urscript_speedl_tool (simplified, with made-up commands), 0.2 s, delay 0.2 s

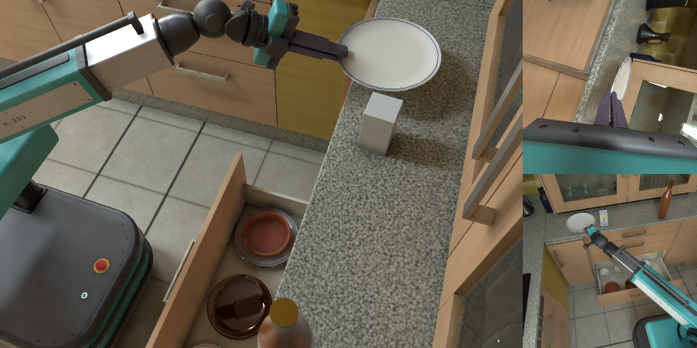R 120 699 728, 92 39 0, 38 -92 7, 4. Camera 1457, -5 84 53, 100 6 0

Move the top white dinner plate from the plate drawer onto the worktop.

speedl(in_tool([0.005, -0.056, 0.023, 0.00, 0.00, 0.00]), a=5)
rq_move(255)
